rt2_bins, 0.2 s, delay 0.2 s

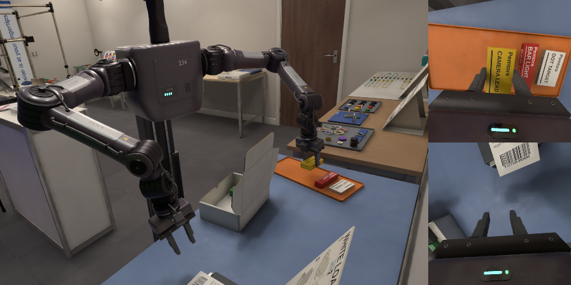R 493 -246 116, 9 20 -97, -4 -98 -21, 40. L 414 474 84, 1 22 -98, 100 -1 1, 51. Base. Camera 1066 -546 675, -74 56 -38, 62 78 -7

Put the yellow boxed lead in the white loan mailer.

0 128 128 128 128 128 128 162 106 99 150 130 127 97 161 128 128 128
